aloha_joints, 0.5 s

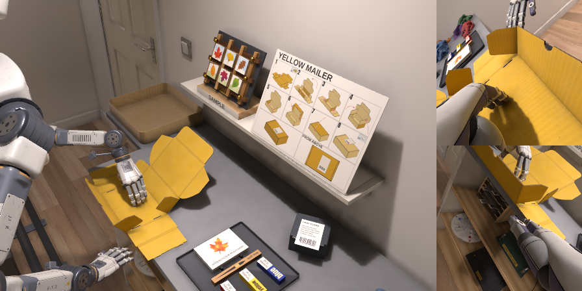R joints -57 39 -12 110 3 0 11, 156 -250 798, 14 8 -99, 86 49 16, 29, tips 56 104 74, 27 143 97, 4 153 102, -18 144 98, -40 123 85. L joints 12 19 -40 91 56 -69 -65, 383 24 835, 1 -3 -100, 10 99 -3, 96, tips 15 10 122, 21 -105 124, 4 -107 125, -13 -107 121, -28 -105 102. Torso joints 870. Base. Camera -53 -1118 1899, 49 65 -58, 79 -61 -1
[0.210, 0.328, -0.704, 1.588, 0.978, -1.201, -1.134, 1.00, 0.015, 0.010, 0.122, 0.021, -0.105, 0.124, 0.004, -0.107, 0.125, -0.013, -0.107, 0.121, -0.028, -0.105, 0.102, -0.990, 0.679, -0.203, 1.921, 0.049, -0.006, 0.195, 0.30, 0.056, 0.104, 0.074, 0.027, 0.143, 0.097, 0.004, 0.153, 0.102, -0.018, 0.144, 0.098, -0.040, 0.123, 0.085, 0.870, 0.000, 0.000, 0.000]

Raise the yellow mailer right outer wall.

[0.212, 0.323, -0.712, 1.568, 0.959, -1.200, -1.126, 0.90, 0.019, 0.008, 0.122, 0.022, -0.105, 0.125, 0.003, -0.101, 0.126, -0.013, -0.108, 0.121, -0.028, -0.105, 0.102, -0.976, 0.655, -0.209, 1.893, 0.045, 0.018, 0.188, 0.30, 0.055, 0.104, 0.074, 0.027, 0.143, 0.097, 0.004, 0.153, 0.102, -0.018, 0.144, 0.098, -0.040, 0.123, 0.084, 0.869, 0.000, 0.000, 0.000]
